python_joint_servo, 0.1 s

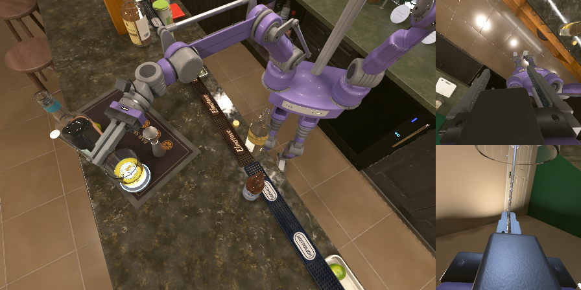R joints 34 40 82 91 27 89, 762 -560 1297, 99 -12 -6, 12 99 0, 5. L joints 5 12 29 0 86 -5, 348 204 1395, 0 0 -100, 0 -100 0, 80. Torso joints 330. Camera 871 -255 1734, -45 -12 -89, -29 96 2
right.servo_j([0.593, 0.697, 1.434, 1.595, 0.471, 1.559])
right.gripper.move(0.005)
left.servo_j([0.083, 0.212, 0.505, 0.006, 1.495, -0.083])
left.gripper.move(0.080)
torso.move(0.330)

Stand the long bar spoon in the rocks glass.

right.servo_j([0.590, 0.706, 1.471, 1.549, 0.469, 1.601])
right.gripper.move(0.000)
